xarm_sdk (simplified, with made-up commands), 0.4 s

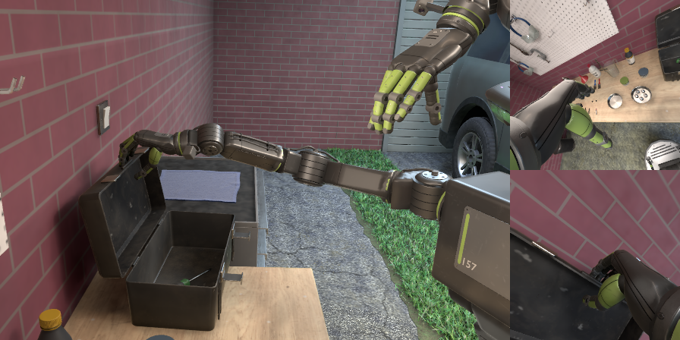R 671 -630 332, 59 -33 -74, 64 -37 67, 33, tips 15 11 125, 21 59 125, 4 59 125, -13 60 123, -28 60 109. L 362 -14 559, 0 0 -100, -100 0 0, 96, tips 15 12 123, 21 -106 124, 4 -106 125, -13 -107 122, -28 -104 102. Camera 868 496 701, -42 -85 -32, -90 43 3
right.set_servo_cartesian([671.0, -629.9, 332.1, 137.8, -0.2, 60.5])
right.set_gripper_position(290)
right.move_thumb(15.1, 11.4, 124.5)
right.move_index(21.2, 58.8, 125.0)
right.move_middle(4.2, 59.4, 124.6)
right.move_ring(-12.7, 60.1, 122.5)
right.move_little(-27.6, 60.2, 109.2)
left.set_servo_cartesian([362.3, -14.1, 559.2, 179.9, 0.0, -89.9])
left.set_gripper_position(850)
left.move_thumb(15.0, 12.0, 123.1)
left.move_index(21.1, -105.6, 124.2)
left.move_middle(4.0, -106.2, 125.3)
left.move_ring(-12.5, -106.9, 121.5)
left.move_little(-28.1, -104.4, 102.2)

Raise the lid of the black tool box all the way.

right.set_servo_cartesian([668.8, -629.4, 333.0, 137.7, -0.2, 60.5])
right.set_gripper_position(60)
right.move_thumb(16.1, 24.7, 123.2)
right.move_index(20.7, 44.9, 123.2)
right.move_middle(4.1, 47.6, 123.8)
right.move_ring(-12.7, 56.1, 120.7)
right.move_little(-27.9, 49.3, 109.4)
left.set_servo_cartesian([360.5, -13.4, 559.5, 179.9, 0.0, -89.9])
